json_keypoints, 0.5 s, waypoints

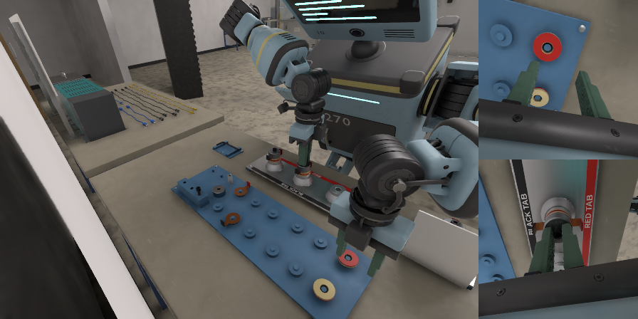R 378 -9 970, -1 -1 -100, -99 -15 1, 12. L 559 227 939, -1 0 -100, 1 100 0, 48. Base. Camera 882 293 1347, -55 -64 -54, -72 69 -7
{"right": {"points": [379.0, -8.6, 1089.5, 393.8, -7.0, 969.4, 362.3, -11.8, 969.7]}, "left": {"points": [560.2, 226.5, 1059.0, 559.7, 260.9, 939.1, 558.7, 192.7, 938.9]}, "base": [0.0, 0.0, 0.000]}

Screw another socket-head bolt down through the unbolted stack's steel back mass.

{"right": {"points": [379.0, -8.6, 1089.5, 399.2, -6.2, 969.4, 357.0, -12.7, 969.7]}, "left": {"points": [559.8, 226.8, 1059.0, 559.3, 261.1, 939.0, 558.4, 192.8, 938.9]}, "base": [-0.1, -0.2, 0.000]}
